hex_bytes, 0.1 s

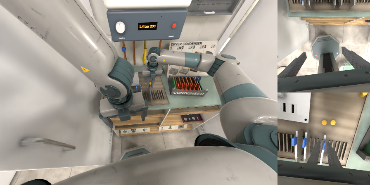R 85 549 479, 0 100 0, 100 0 9, 24. L -50 401 145, 0 100 0, 97 0 22, 128. Camera 634, 0 80 60, 100 0 0

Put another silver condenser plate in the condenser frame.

800800800800800800D00800800800800800800000
